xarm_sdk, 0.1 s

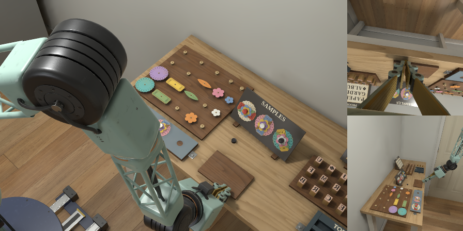R 568 -641 34, 70 0 -72, 0 100 0, 2. Base. Camera 75 -903 1185, 43 40 -81, 67 -74 -1
arm.set_servo_cartesian([568.2, -641.0, 33.6, 180.0, 44.3, -180.0])
arm.set_gripper_position(12)
base.move(0.0, 0.0, 0.0)

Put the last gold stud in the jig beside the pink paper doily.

arm.set_servo_cartesian([568.3, -641.0, 36.1, 180.0, 44.2, -180.0])
arm.set_gripper_position(0)
base.move(-0.1, 0.0, 0.0)
